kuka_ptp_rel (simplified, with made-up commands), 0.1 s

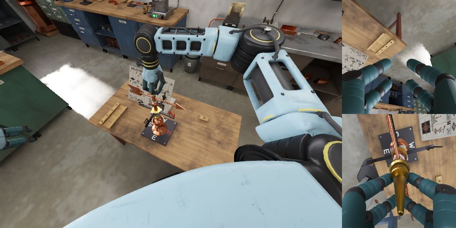R joints 99 26 -97 86 98 -87 118, 505 -83 458, 0 0 -100, 53 -85 0, 16, tips 18 -15 131, 19 18 131, -19 6 128, -19 -5 128. L joints 103 105 -100 126 77 -66 -65, 432 422 470, 50 0 -87, -1 100 0, 21, tips 19 19 131, 19 -19 131, -19 -19 131, -19 19 131. Torso joints 867. Base. Camera 116 -23 854, 51 -18 -84, -34 -94 0

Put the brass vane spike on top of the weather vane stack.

R: PTP_REL {A1 0.18, A2 -0.74, A3 -0.56, A4 -0.42, A5 0.37, A6 0.54, A7 11.91}
R: GRIP(1.1)
R: SET_thumb({thumb_x 0.2, thumb_y -1.6, thumb_z 0.8})
R: SET_index({index_x -0.5, index_y 2.1, index_z 1.4})
R: SET_middle({middle_x 0.0, middle_y 1.4, middle_z 0.7})
R: SET_ring({ring_x 0.0, ring_y -1.4, ring_z 0.7})
L: PTP_REL {A1 -0.10, A2 -0.03, A3 -0.14, A4 0.00, A5 -0.15, A6 0.19, A7 0.08}
L: GRIP(21.4)
SET_torso({t1 1.1})
